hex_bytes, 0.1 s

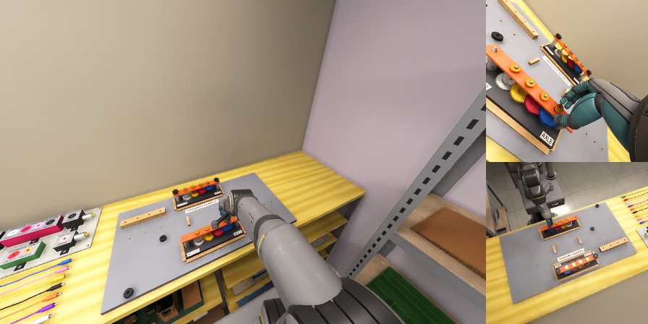R -63 513 392, 0 100 0, -44 0 90, 20, tips 13 23 105, 20 55 105, 6 56 105. Base. Camera 625, 0 55 83, 100 0 0

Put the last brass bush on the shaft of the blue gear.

800800800800800800BEB800800800800800800800800800800800800
